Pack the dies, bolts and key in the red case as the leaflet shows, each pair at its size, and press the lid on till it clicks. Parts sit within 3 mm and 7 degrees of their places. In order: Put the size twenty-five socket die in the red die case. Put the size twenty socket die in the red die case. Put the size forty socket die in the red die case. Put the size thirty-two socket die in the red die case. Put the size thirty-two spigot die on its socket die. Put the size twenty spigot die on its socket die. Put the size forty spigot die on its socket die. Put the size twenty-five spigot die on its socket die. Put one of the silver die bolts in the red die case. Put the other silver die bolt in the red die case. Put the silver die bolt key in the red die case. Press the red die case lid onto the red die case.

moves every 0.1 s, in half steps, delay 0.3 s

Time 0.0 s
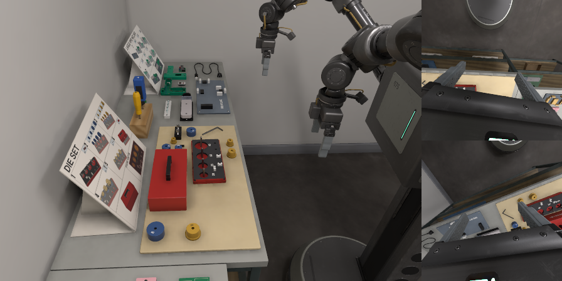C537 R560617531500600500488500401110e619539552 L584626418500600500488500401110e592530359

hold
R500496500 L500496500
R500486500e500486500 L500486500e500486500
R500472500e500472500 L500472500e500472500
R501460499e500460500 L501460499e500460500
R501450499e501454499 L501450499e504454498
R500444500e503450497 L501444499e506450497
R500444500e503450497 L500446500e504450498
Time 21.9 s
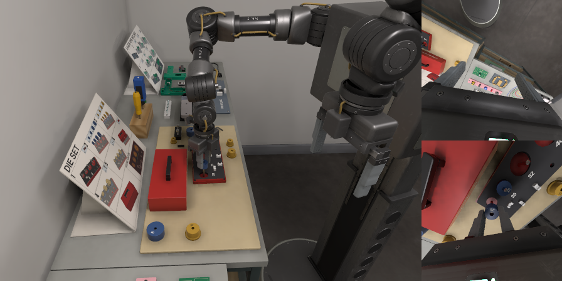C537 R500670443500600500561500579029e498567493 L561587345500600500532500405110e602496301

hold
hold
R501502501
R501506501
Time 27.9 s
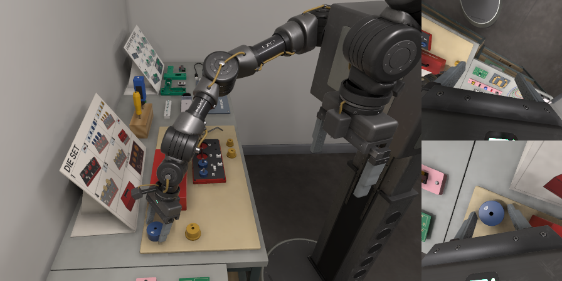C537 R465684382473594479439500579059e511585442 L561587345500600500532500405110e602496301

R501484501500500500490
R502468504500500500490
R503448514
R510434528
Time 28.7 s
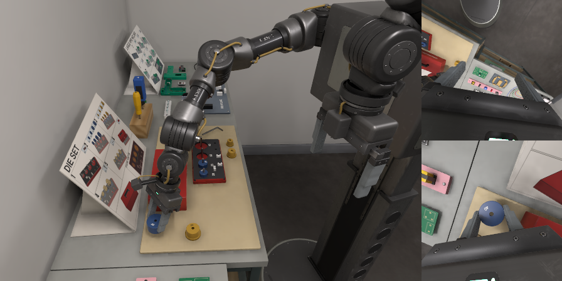C537 R467673386473594479439500579050e504573451 L561587344500600500532500405110e602496301

R534458610
R534468613e489458612
R534478616
R536486618
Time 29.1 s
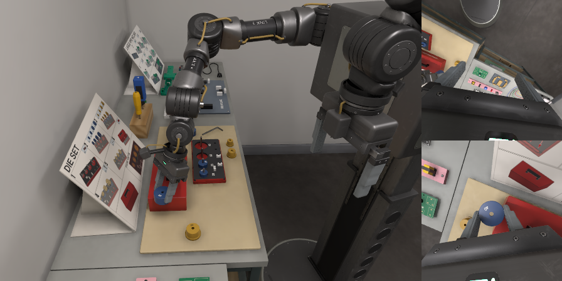C537 R472660404473594479439500579050e498562474 L561587345500600500532500405110e602496301

R536492618
R534496619
R536500618
R536500618500500500500e530498615
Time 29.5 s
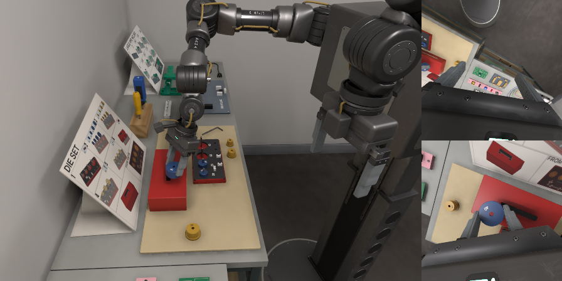C537 R478656426473594479439500579050e498557496 L561587344500600500532500405110e602496301

R536500615e540504619
R536500618e553516628
R534502616
R534504616
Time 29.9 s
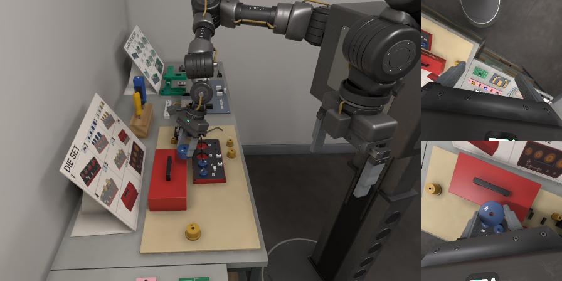C537 R485656449473594479439500579050e504557519 L561587345500600500532500405110e602496301

R533514609
R531526599e577532599
R523536578e566536570
R516540556
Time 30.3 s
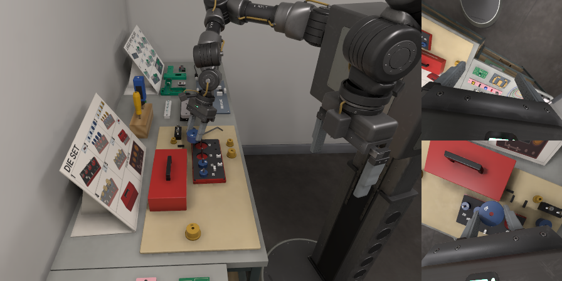C537 R492656472473594479439500579050e517561543 L561587345500600500532500405110e603496301

R508536532
R503526514
R500512503
R500504500
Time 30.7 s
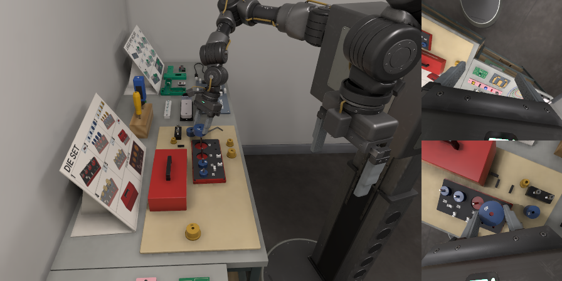C537 R496663486473594479439500579050e527566554 L561587345500600500532500405110e603496301

hold
hold
hold
hold
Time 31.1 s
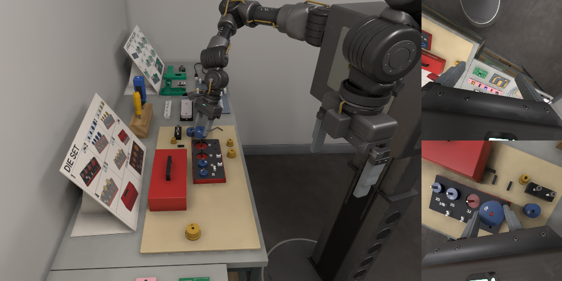C537 R496666487473594479439500579050e527567554 L561587345500600500532500405110e602496301

hold
R503502500503500497500
R503506500506500497500
R500512500506500497500
R500516500
R501526501
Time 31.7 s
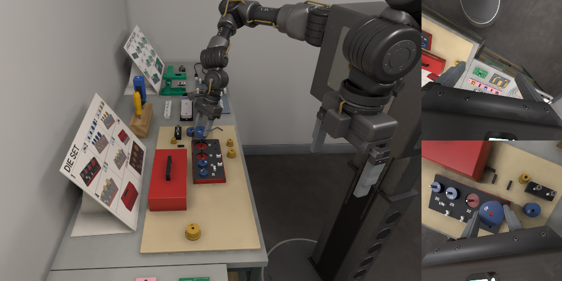C537 R496667487474595480439500579050e526567553 L561587345500600500532500405110e602496301

R501532501
R500540500
R501540499
R501538499
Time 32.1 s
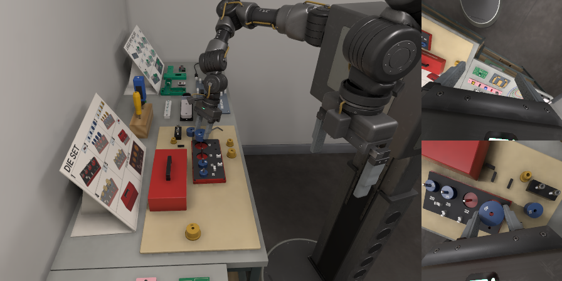C537 R496671487475595482439499579050e525569551 L561587345500600500532500405110e602496301

R501532501
R500522500
R500514500
hold
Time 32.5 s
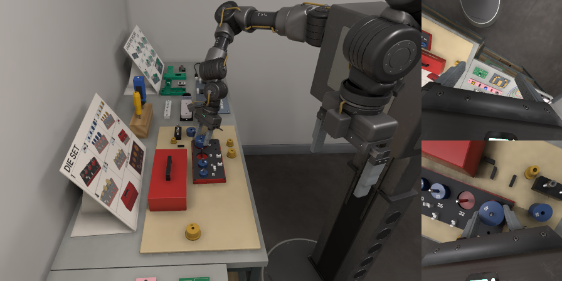C537 R496679487475595482439499579050e524574549 L561587345500600500532500405110e603496301

R501502501
hold
hold
R501502501500500500510
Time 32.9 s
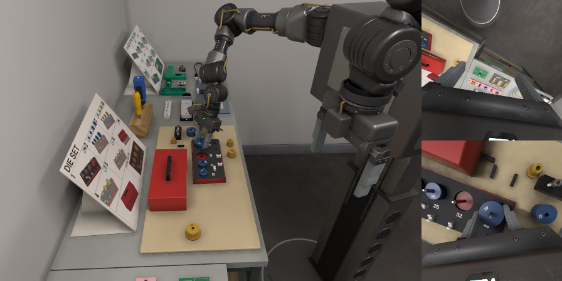C537 R496680487474595481439499579050e524575549 L561587345500600500532500405110e602496301

hold
hold
R500502500501500499500
hold
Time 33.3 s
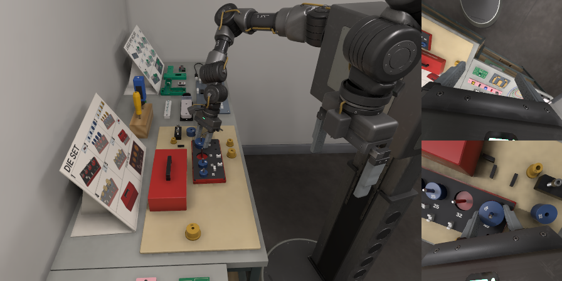C537 R496681487474595481439499579054e524575549 L561587345500600500532500405110e602496301

hold
R500492500
R500478500
R497458506501500496500
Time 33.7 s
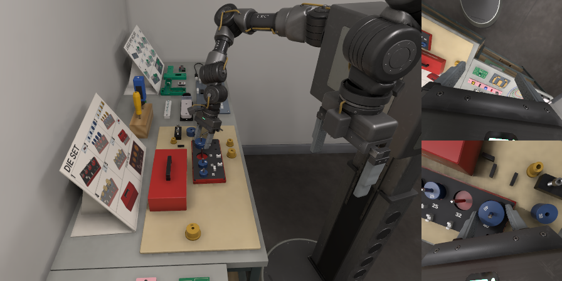C537 R496681487475595481439499579060e523575549 L561587345500600500532500405110e602496301

R495442517505500491500e500456506
R485438540509500487500
R469448569515500481500
R458474592518500478500 L500500500
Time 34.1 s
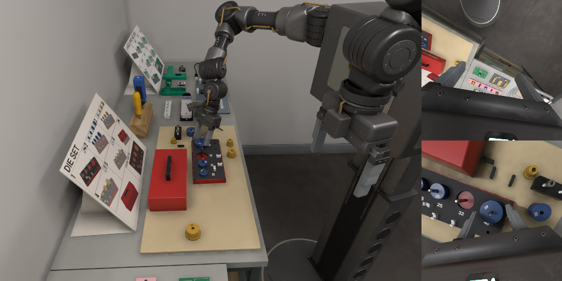C537 R496674489477596482439500579060e524570550 L561587345500600500532500405110e602496301

R454500599518500478500
R462526588516500480500
R471540566513500482500
R484540537509500487500
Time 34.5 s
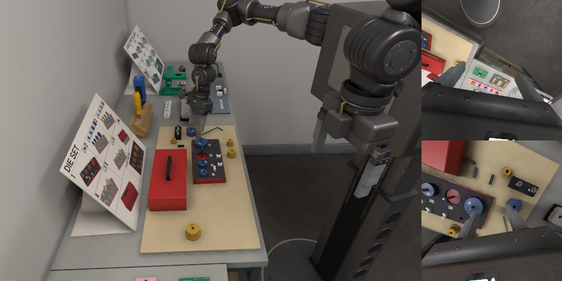C537 R489668504490599492438500579060e525564551 L561587345500600500532500405110e602496301

R494532519507500493500
R497520506504500496500
hold
R500502500
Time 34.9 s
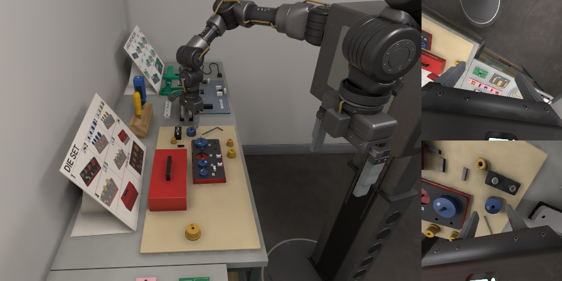C537 R485675513499600499438501579060e521567547 L561587345500600500532500405110e602495301

hold
hold
hold
hold
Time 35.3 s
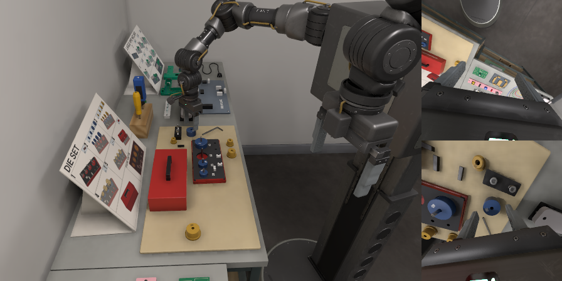C537 R485676514500600500438500579060e520567546 L561587345500600500532500405110e602495301

hold
R500514500
R500528500
R500538500
R501536501
R500526500
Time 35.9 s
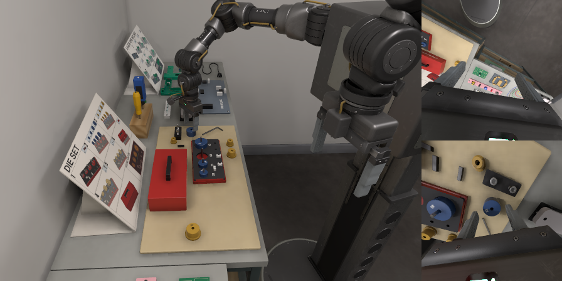C537 R485679513500600500438500579060e519569545 L561587345500600500532500405110e602495301

R500516500
hold
hold
hold
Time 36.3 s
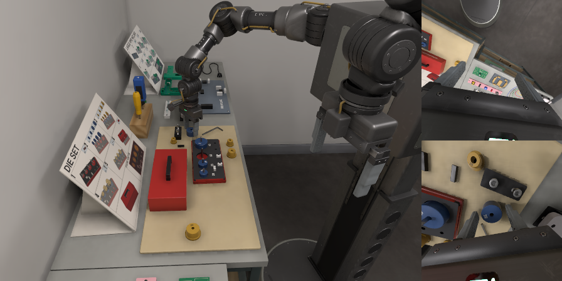C537 R485684514500600500438500579060e518572543 L561587345500600500532500405110e602495301

R500500500500500500460
R500500500500500500460
R500500500500500500460
R501498501500500500460
R501498501500500500460
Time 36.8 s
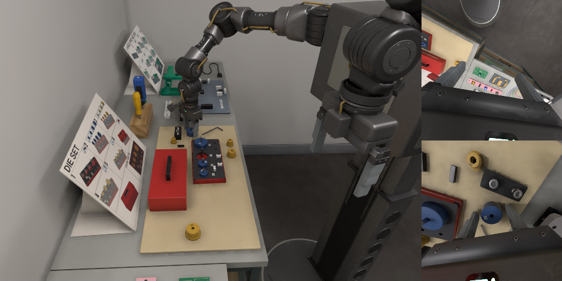C537 R485684514500600500438500579054e518572543 L561587345500600500532500405110e602495301

R500498500500500500490
R501492499500500500490
R501480499500500500490
R503464494
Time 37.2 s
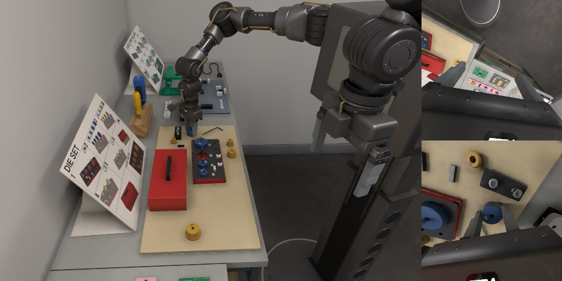C537 R485684514500600500438500579041e518572543 L561587345500600500532500405110e602495301

R505448483
R511438464
R518436443
R524442424
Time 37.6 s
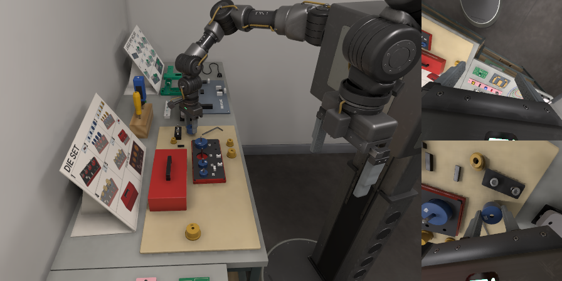C537 R485678512500600500438500579041e519569545 L561587345500600500532500405110e602495301

R525452411
R527464406e464482453
R530476403500500500500e460486444
R530484403
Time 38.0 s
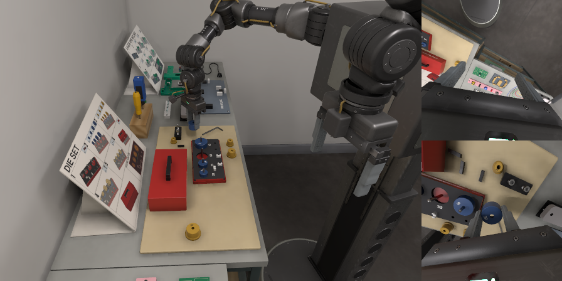C537 R489667499500600500438500579041e517564542 L561587345500600500532500405110e602495301

R530494405
R525502417
R520516434
R514522456
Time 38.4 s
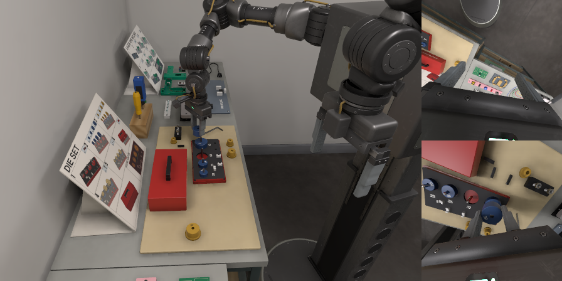C537 R495663480500600500439500579041e509563531 L561587345500600500532500405110e602496301

R508522477
R502514491
R501506499
hold
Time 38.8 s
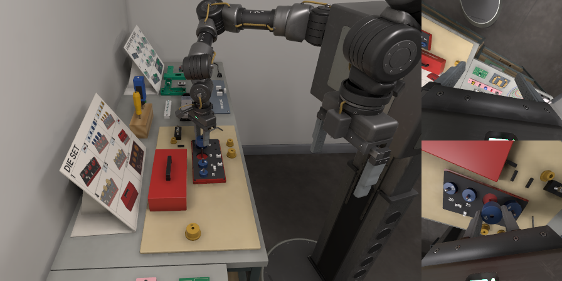C537 R498667470500600500439500579041e505566522 L561587344500600500532500405110e602496301

hold
hold
hold
hold
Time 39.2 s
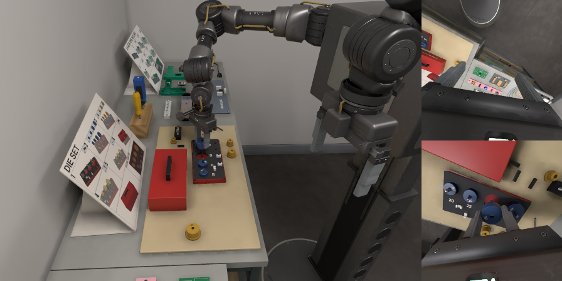C537 R498668470500600500439500579041e505567522 L561587345500600500532500405110e602496301

hold
R499502499
R497506497
R497510497
R499514499
R500524500
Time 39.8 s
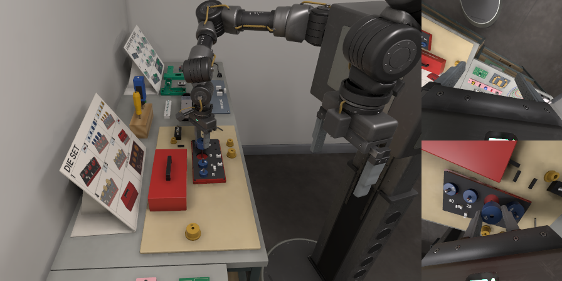C537 R498668470500600500439500579041e505567521 L561587345500600500532500405110e602496301

R500532500
R501538501
R500538500
R500536500
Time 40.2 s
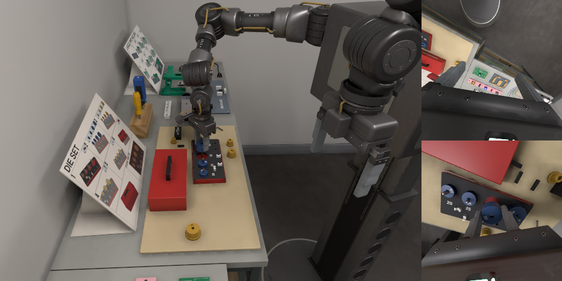C537 R498673470500600500439500579041e505570520 L561587345500600500532500405110e602496301

R500530500e498514490
R500520500
R500512500
hold
